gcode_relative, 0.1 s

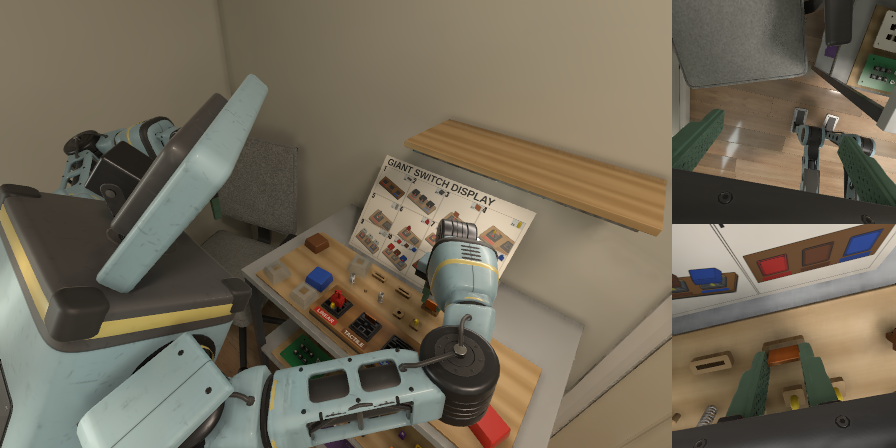R 613 -338 44, 0 -1 -100, 0 -100 1, 29. L 383 309 122, 0 0 -100, 0 -100 0, 110. Base. Camera 58 -479 658, 61 52 -60, 67 -74 5

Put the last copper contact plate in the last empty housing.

T1 G91 G1 X0.0 Y0.0 Z3.5 A0.0 B0.0 C0.0 S27.2
